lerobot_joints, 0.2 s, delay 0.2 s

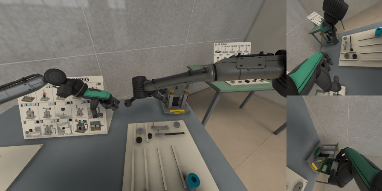R joints 128 7 -118 91 57 -90 63, 613 -54 918, 20 -69 -70, 98 15 13, 16, tips 17 25 107, 17 67 108, 6 44 67, -10 42 60, -21 40 55. L joints 98 76 -77 114 108 -61 -12, 487 205 905, -12 -12 -98, -64 77 -2, 25, tips 17 -19 107, 17 -74 107, 7 -44 74, -10 -40 66, -21 -39 60. Torso joints 154. Base. Head 6 21. Camera 202 10 1210, 82 10 -57, 10 -99 -3
{"right_j1.pos": 127.9, "right_j2.pos": 7.1, "right_j3.pos": -118.0, "right_j4.pos": 90.5, "right_j5.pos": 57.0, "right_j6.pos": -90.2, "right_j7.pos": 63.2, "right_grip.pos": 17, "right_thumb_x.pos": 16.9, "right_thumb_y.pos": 24.7, "right_thumb_z.pos": 106.6, "right_index_x.pos": 17.2, "right_index_y.pos": 67.4, "right_index_z.pos": 107.8, "right_middle_x.pos": 6.2, "right_middle_y.pos": 43.9, "right_middle_z.pos": 67.3, "right_ring_x.pos": -9.8, "right_ring_y.pos": 41.9, "right_ring_z.pos": 60.0, "right_little_x.pos": -21.2, "right_little_y.pos": 40.2, "right_little_z.pos": 54.6, "left_j1.pos": 97.5, "left_j2.pos": 75.6, "left_j3.pos": -77.5, "left_j4.pos": 114.0, "left_j5.pos": 108.3, "left_j6.pos": -60.9, "left_j7.pos": -12.0, "left_grip.pos": 26, "left_thumb_x.pos": 16.9, "left_thumb_y.pos": -18.8, "left_thumb_z.pos": 106.7, "left_index_x.pos": 16.7, "left_index_y.pos": -74.2, "left_index_z.pos": 107.4, "left_middle_x.pos": 6.6, "left_middle_y.pos": -43.7, "left_middle_z.pos": 73.7, "left_ring_x.pos": -9.7, "left_ring_y.pos": -39.9, "left_ring_z.pos": 65.8, "left_little_x.pos": -21.5, "left_little_y.pos": -38.9, "left_little_z.pos": 59.8, "t1.pos": 154.1, "forward.pos": 0.0, "left.pos": 0.0, "turn_left.pos": 0.0, "pan.pos": 6.1, "tilt.pos": 20.7}

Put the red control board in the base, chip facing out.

{"right_j1.pos": 118.0, "right_j2.pos": 0.5, "right_j3.pos": -117.7, "right_j4.pos": 68.6, "right_j5.pos": 52.9, "right_j6.pos": -82.3, "right_j7.pos": 54.9, "right_grip.pos": 13, "right_thumb_x.pos": 17.0, "right_thumb_y.pos": 25.9, "right_thumb_z.pos": 105.9, "right_index_x.pos": 18.2, "right_index_y.pos": 63.4, "right_index_z.pos": 106.8, "right_middle_x.pos": 6.2, "right_middle_y.pos": 43.9, "right_middle_z.pos": 66.3, "right_ring_x.pos": -9.9, "right_ring_y.pos": 41.6, "right_ring_z.pos": 59.2, "right_little_x.pos": -21.2, "right_little_y.pos": 40.2, "right_little_z.pos": 53.6, "left_j1.pos": 97.5, "left_j2.pos": 75.4, "left_j3.pos": -77.5, "left_j4.pos": 114.1, "left_j5.pos": 108.1, "left_j6.pos": -60.8, "left_j7.pos": -11.8, "left_grip.pos": 26, "left_thumb_x.pos": 16.8, "left_thumb_y.pos": -18.7, "left_thumb_z.pos": 106.8, "left_index_x.pos": 16.7, "left_index_y.pos": -74.2, "left_index_z.pos": 107.3, "left_middle_x.pos": 6.6, "left_middle_y.pos": -43.8, "left_middle_z.pos": 73.8, "left_ring_x.pos": -9.7, "left_ring_y.pos": -39.9, "left_ring_z.pos": 65.9, "left_little_x.pos": -21.2, "left_little_y.pos": -39.1, "left_little_z.pos": 59.1, "t1.pos": 154.1, "forward.pos": 0.0, "left.pos": 0.0, "turn_left.pos": 0.0, "pan.pos": 6.1, "tilt.pos": 20.7}
